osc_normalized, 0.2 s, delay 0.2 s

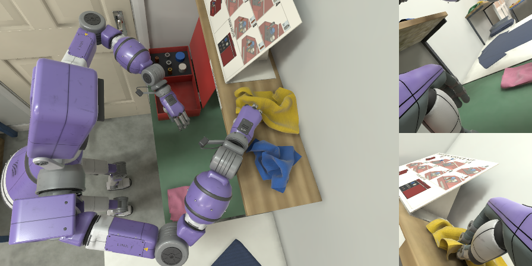R 639 56 426, 42 52 -74, 46 58 67, 0, tips 14 40 125, 22 51 126, 4 52 127, -13 47 122. L 427 146 171, 20 -32 -92, -48 79 -38, 46, tips 15 -16 124, 21 -77 125, 4 -78 125, -12 -78 121. Base. Camera 364 -247 1113, 15 34 -93, 98 -15 11

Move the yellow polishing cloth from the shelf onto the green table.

[-0.106, -0.021, 0.104, 0.001, 0.001, -0.025, 1.00, 0.000, 0.000, 0.000, 0.000, 0.000, 0.000, 0.000, 0.000, 0.000, 0.000, 0.000, 0.000, 0.000, 0.000, 0.000, 0.000, 0.000, 0.000, 0.04, 0.000, 0.000, 0.000, 0.000, 0.000, 0.000, 0.000, 0.000, 0.000, 0.000, 0.000, 0.000, 0.000, 0.000, 0.000]
